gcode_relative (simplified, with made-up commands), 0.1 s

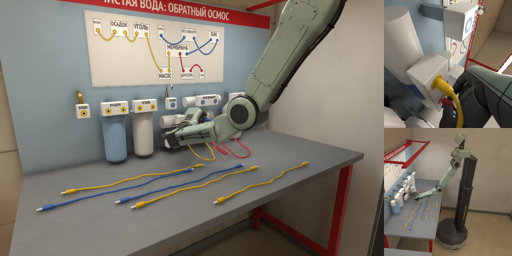R 656 -259 151, 14 -90 -42, 18 -40 90, 2, tips 22 41 128, 24 73 131, 8 52 85, -13 49 75. Base. Camera -41 609 396, 64 -73 -24, -76 -65 -1

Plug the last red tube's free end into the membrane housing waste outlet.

G91 G1 X-4.1 Y0.3 Z0.7 A0.0 B0.0 C0.0 S9.1
M100 (thumb) -0.1 -0.9 0.2
